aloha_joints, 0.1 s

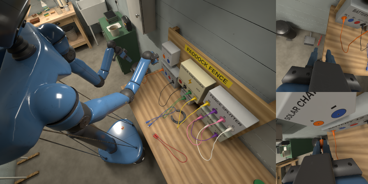R joints -36 40 68 2 -66 45, 662 217 263, 52 43 -74, 0 -87 -50, 11. L joints 36 6 120 23 -105 -23, 474 395 223, 48 -12 -87, 0 -99 14, 30. Torso joints 803. Base. Camera 278 -511 1024, 12 55 -83, 90 -42 -15
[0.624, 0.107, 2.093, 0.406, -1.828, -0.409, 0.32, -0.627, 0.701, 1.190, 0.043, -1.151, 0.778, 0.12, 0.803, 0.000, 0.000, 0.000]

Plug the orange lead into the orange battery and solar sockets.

[0.624, 0.107, 2.093, 0.405, -1.827, -0.409, 0.32, -0.604, 0.764, 1.071, 0.059, -1.098, 0.754, 0.00, 0.803, 0.000, 0.000, 0.000]
